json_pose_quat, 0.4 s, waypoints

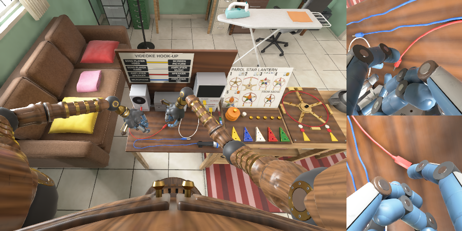R 589 34 54, -20 40 -89, 40 -80 -45, 0, tips 0 22 147, 20 0 179, 0 -24 103, -20 0 179. L 520 175 109, -12 -54 -83, -51 75 -41, 0, tips 0 -22 146, 22 0 179, 0 24 103, -23 -1 179. Base. Head 0 60. Camera 102 2 1009, 49 0 -87, 0 -100 0
{"right": {"position": [0.589, 0.034, 0.054], "rotation": [0.224, -0.947, -0.225, 0.055], "gripper": 0.000, "thumb": [0.000, 0.022, 0.147], "index": [0.020, 0.000, 0.179], "middle": [0.000, -0.024, 0.103], "ring": [-0.020, 0.000, 0.179]}, "left": {"position": [0.520, 0.175, 0.109], "rotation": [0.131, 0.239, -0.927, 0.256], "gripper": 0.000, "thumb": [0.000, -0.022, 0.146], "index": [0.022, 0.000, 0.179], "middle": [0.000, 0.024, 0.103], "ring": [-0.023, -0.001, 0.179]}, "base": [0.000, 0.000, 0.000], "head": [0.000, 1.051]}

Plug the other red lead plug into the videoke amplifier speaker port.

{"right": {"position": [0.591, 0.049, 0.038], "rotation": [0.217, -0.903, -0.359, 0.087], "thumb": [0.000, 0.029, 0.136], "middle": [0.000, -0.025, 0.110]}, "left": {"position": [0.521, 0.175, 0.108], "thumb": [0.000, -0.028, 0.140], "index": [0.022, -0.001, 0.179], "middle": [0.000, 0.026, 0.111], "ring": [-0.023, 0.000, 0.179]}, "head": [0.003, 1.050]}
